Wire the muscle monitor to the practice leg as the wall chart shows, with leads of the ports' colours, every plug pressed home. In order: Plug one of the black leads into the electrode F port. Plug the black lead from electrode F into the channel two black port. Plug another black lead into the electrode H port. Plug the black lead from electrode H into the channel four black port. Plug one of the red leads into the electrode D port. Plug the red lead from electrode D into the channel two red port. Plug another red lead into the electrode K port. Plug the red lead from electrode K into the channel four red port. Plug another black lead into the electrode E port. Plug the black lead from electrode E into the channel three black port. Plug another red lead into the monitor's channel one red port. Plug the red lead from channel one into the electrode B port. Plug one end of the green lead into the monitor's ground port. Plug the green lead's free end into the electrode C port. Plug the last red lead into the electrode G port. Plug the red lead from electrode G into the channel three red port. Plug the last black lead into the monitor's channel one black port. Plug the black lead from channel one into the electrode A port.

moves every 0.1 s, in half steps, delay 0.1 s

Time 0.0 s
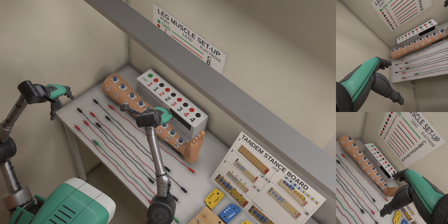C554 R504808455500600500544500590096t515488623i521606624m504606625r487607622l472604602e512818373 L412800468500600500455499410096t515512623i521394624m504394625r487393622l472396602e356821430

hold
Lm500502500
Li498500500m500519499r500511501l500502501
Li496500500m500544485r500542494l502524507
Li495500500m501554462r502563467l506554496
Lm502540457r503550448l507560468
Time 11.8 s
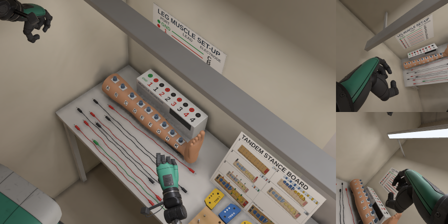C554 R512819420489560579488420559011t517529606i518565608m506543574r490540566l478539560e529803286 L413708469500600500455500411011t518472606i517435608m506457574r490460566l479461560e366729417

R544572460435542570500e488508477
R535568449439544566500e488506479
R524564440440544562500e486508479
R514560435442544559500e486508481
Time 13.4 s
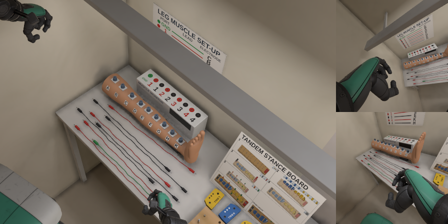C554 R497847391434573515532509594011t517529606i518565608m506543574r490540566l478539560e505826279 L413708469500600500455500411011t518472606i517435608m506457574r490460566l479461560e366729417

R474488516527482495500e466524515
R476488516525484494500e469522513
R481486514523486494500e472518515
R485488513518488496500e475516514
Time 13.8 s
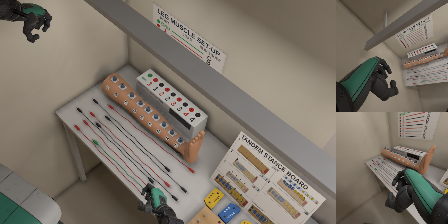C554 R492844395434573520519491598011t517529606i518565608m506543574r490540566l478539560e498831282 L413708469500600500455500411011t518472606i517435608m506457574r490460566l479461560e366729417

R487490511517490496500e479512512
R489492511515494495500e481510508
R489492509512494497500e485508507
R491494505510496497500e487508505
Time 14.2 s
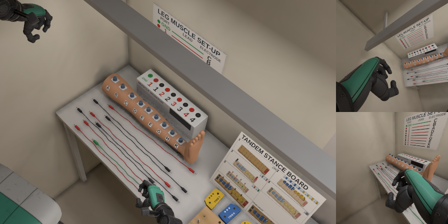C554 R489842397436573524513479597011t517529606i518565608m506543574r490540566l478539560e494833284 L413708469500600500455500411011t518472606i517435608m506457574r490460566l479461560e366729417

R496496504e492506503
R498498502504498498500
hold
hold
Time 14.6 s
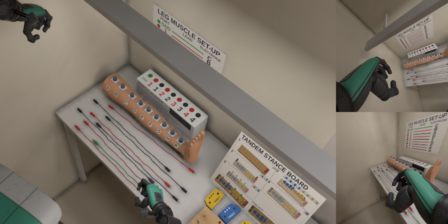C554 R488841398436572526510475596011t517529606i518565608m506543574r490540566l478539560e492835285 L413708469500600500455500411011t518472606i517435608m506457574r490460566l479461560e366729417

hold
R500500500 L500500500
L504504500498502500500
L510510503498504500500
L516518506498508500500
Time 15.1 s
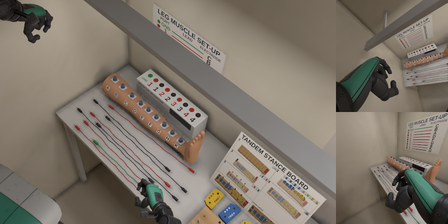C554 R488842398436572526510475596011t517529606i518565608m506543574r490540566l478539560e492834285 L413708469500600499455499411011t518472606i517435608m506457574r490460566l479461560e367729417

L522524506498512500500
L527534507498514498500
L533540507498516496500e508538521
L537548510496520496500e512544523
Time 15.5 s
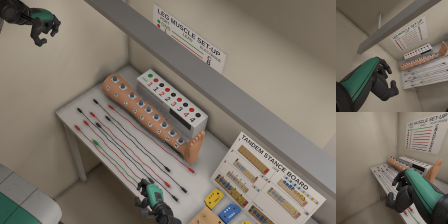C554 R489842398436572526510475596011t517529606i518565608m506543574r490540566l478539560e492834285 L418714470501600498447499415011t518472606i517435608m506457574r490460566l479461560e367733419

L541554508494524495500e512546521
L544562506495524493500e508556523
L544568504495526489500e506568523
L540570502493526487500e508572521
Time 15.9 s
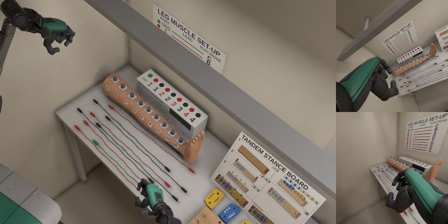C554 R489842398436572526510475596011t517529606i518565608m506543574r490540566l478539560e492834285 L427726471504600495434499425011t518472606i517435608m506457574r490460566l479461560e369742424

L538574500493526485500e506578519
L534578497494526483500e504584517
Re500498500 L530580497492526481500e501588510
L523580494492524479500e501592506
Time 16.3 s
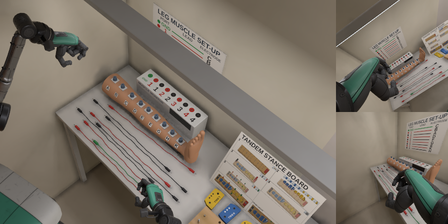C554 R489841398436572526510475596011t517529606i518565608m506543574r490540566l478539560e492834285 L435741470513598489421504438011t518472606i517435608m506457574r490460566l479461560e370758427

L515582493492522477500e498598500
L507580493492518475500e491602491
L497580492493516473500e485602485
L487578491495512473500e482604476
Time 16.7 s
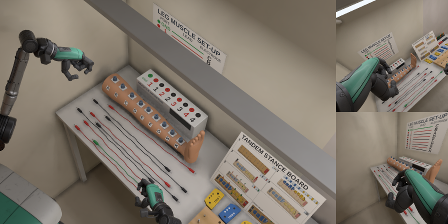C554 R489841398436572526510475596011t517529606i518565608m506543574r490540566l478539560e492834285 L438757469527594481415515450011t518472606i517435608m506457574r490460566l479461560e370778428

L477580490495508473500e479604468
L469580491495502473500e476602459
L462584496496498476500e471598451
L456594502496492480500e469594443
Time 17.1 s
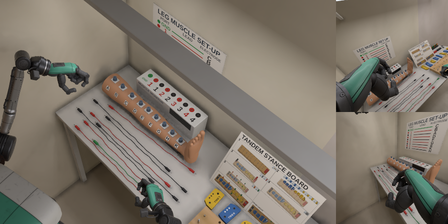C554 R489842398436572526510475596011t517529606i518565608m506543574r490540566l478539560e492834285 L433773467544587477417530452011t518472606i517435608m506457574r490460566l479461560e365799421

L451604509497486486500e468586435
L446618515497480494500e469580429
L442630518498474500500e467574422
L436642518497472506500e466568418
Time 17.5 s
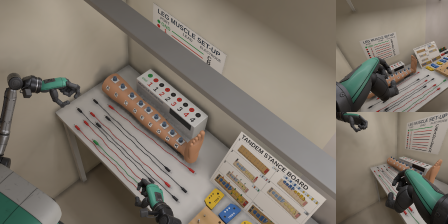C554 R488841398436572526510475596011t517529606i518565608m506543574r490540566l478539560e492834285 L423795469554582481426536443011t518472606i517435608m506457574r490460566l479461560e359817408

L428648513497470512500e466558414
L419650506498470516500e464550412
L410646495500472520500e465540410
L405640487500474524500e465532410
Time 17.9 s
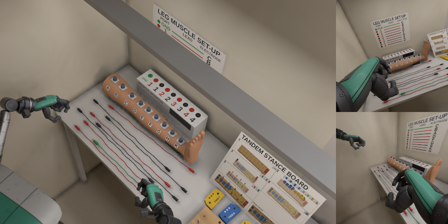C554 R488842398436572526510475596011t517529606i518565608m506543574r490540566l478539560e492834285 L408826472551586491437530428011t518472606i517435608m506457574r490460566l479461560e352830391

L402630478499476526500e466522414
L398620472499478528500e466516416
L399606466499480528500
L399594460499482528500
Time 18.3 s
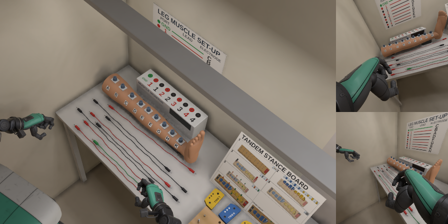C554 R488842398436572526510475596011t517529606i518565608m506543574r490540566l478539560e492834285 L387852468536593498446519418011t518472606i517435608m506457574r490460566l479461560e345835373

L404582458499486528500
L410570457499488526500
L418558458500490524500
L425548461500492524500
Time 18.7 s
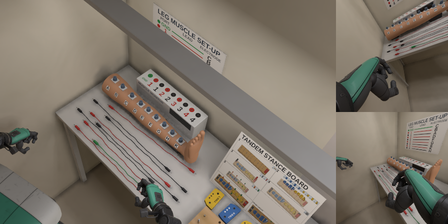C554 R488841398436572526510475596011t517529606i518565608m506543574r490540566l478539560e492834285 L367868459518598501452510413011t518472606i517435608m506457574r490460566l479461560e339835358

L433538465500494522500
L445530471498496518500
L456522476499496514500
L468516483499498510500
